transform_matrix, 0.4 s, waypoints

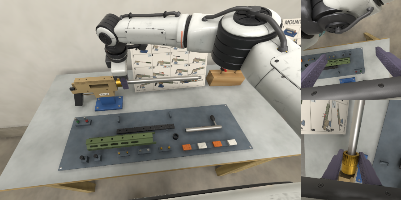R 581 60 949, 26 0 -97, -97 0 -26, 39. L 166 256 1210, 0 0 -100, 0 100 0, 128. Base. Head -6 51. Camera 146 -8 1344, 63 -6 -78, -10 -99 0
right matrix: 0.002 -0.965 0.261 0.581 -1.000 -0.002 0.002 0.060 -0.001 -0.261 -0.965 0.949; gripper: 0.039
left matrix: -1.000 -0.001 0.002 0.166 -0.001 1.000 -0.001 0.256 -0.002 -0.001 -1.000 1.210; gripper: 0.128
base: 0.000 0.000 0.000
head: -0.103 0.888

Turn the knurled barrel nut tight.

right matrix: 0.004 -0.966 0.258 0.579 -1.000 -0.003 0.003 0.060 -0.002 -0.258 -0.966 0.949; gripper: 0.054
left matrix: -1.000 -0.001 0.002 0.166 -0.001 1.000 -0.001 0.256 -0.002 -0.001 -1.000 1.209
